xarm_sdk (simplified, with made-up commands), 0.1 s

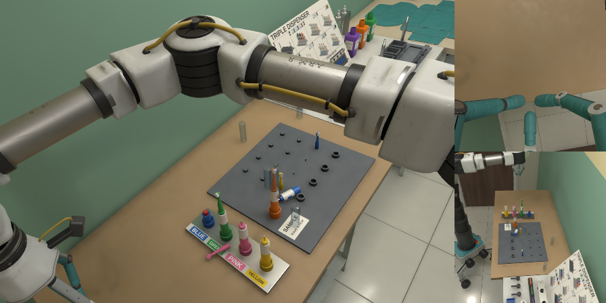R 588 -172 1074, -6 -3 -100, -18 98 -2, 14, tips 0 -14 199, 11 7 200, -12 7 200. Base. Camera 283 50 1610, 8 -74 -67, -99 0 -11
arm.set_servo_cartesian([587.5, -171.6, 1074.4, -179.0, -3.5, -169.9])
arm.set_gripper_position(68)
arm.move_thumb(0.0, -13.7, 199.5)
arm.move_index(11.3, 6.6, 199.7)
arm.move_middle(-11.7, 6.6, 199.7)
base.move(0.0, 0.0, 0.0)

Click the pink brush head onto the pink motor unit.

arm.set_servo_cartesian([543.5, -221.4, 1038.6, -179.2, -16.3, -160.9])
arm.set_gripper_position(126)
arm.move_thumb(0.0, -19.5, 199.5)
arm.move_index(17.0, 9.8, 199.8)
arm.move_middle(-16.5, 9.5, 199.8)
base.move(-0.1, -0.2, 0.0)
